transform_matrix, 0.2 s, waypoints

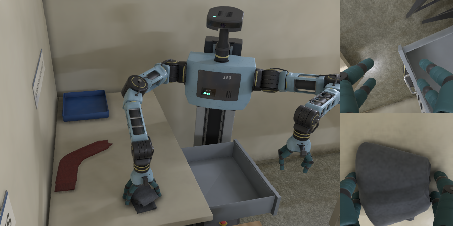R 593 -243 815, 0 0 -100, -54 84 0, 112, tips 18 -66 131, 19 66 131, -19 66 131, -19 -66 131. L 446 327 951, 1 0 -100, 0 -100 0, 70, tips 18 43 131, 19 -43 131, -19 -43 131, -19 43 131. Base. Camera 1534 13 1741, -86 -14 -49, -18 98 3
right matrix: -0.843 -0.538 -0.001 0.593 -0.538 0.843 0.001 -0.243 0.000 0.001 -1.000 0.815; gripper: 0.112; thumb: 0.018 -0.066 0.131; index: 0.019 0.066 0.131; middle: -0.019 0.066 0.131; ring: -0.019 -0.066 0.131
left matrix: 1.000 0.004 0.005 0.446 0.004 -1.000 0.004 0.327 0.005 -0.004 -1.000 0.951; gripper: 0.070; thumb: 0.018 0.043 0.131; index: 0.019 -0.043 0.131; middle: -0.019 -0.043 0.131; ring: -0.019 0.043 0.131
base: 0.000 0.000 0.000

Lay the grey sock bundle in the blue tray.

right matrix: -0.843 -0.538 0.003 0.593 -0.538 0.843 -0.001 -0.244 -0.003 -0.002 -1.000 0.809; thumb: 0.018 -0.065 0.131; ring: -0.019 -0.065 0.131
